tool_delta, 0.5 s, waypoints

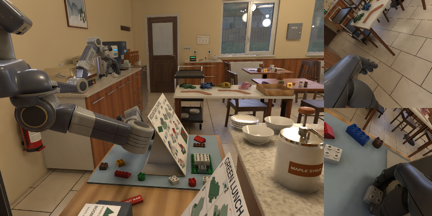R -108 521 1059, 0 100 0, 40 0 91, 27, tips 15 25 125, 24 68 126, 7 68 126, -10 40 66, -21 39 59. L -338 191 1473, 0 100 0, -55 0 -83, 96, tips 15 12 123, 21 -106 124, 4 -106 125, -13 -107 122, -28 -104 102. Base. Camera 548, -1 29 96, 100 3 0

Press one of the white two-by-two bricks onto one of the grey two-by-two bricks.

R500499492500500501483t503533487i498484494m498485493r500500495l501500496 L500500500
